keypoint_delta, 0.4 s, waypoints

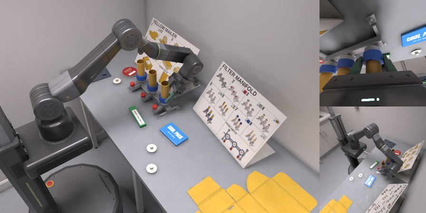R 34 993 1053, -59 80 -15, 24 0 -97, 58. Base. Camera 1087, 0 71 70, 100 0 0

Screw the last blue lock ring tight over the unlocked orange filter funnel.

R502499485512501524482501531 B500500500
